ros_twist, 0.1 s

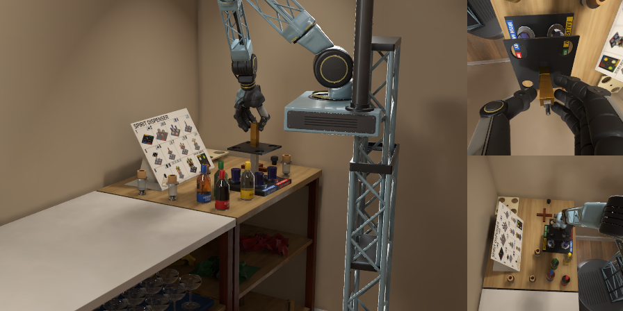R 421 -326 261, -5 -38 -92, 94 -34 9, 32, tips 0 -28 175, 30 24 177, 0 28 178, -30 24 177. Base. Camera -310 2367 827, 28 -93 -24, -96 -29 1

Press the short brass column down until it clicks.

twist: {linear: {x: -0.002, y: -0.016, z: 0.028}, angular: {x: 0.58, y: -0.10, z: 0.08}}
gripper: {position: 0.032}
thumb: {thumb_x: 0.000, thumb_y: 0.000, thumb_z: 0.000}
index: {index_x: 0.000, index_y: 0.000, index_z: 0.000}
middle: {middle_x: 0.000, middle_y: 0.000, middle_z: 0.000}
ring: {ring_x: 0.000, ring_y: 0.012, ring_z: 0.009}
cmd_vel: {linear: {x: 0.000, y: 0.000}, angular: {z: 0.00}}
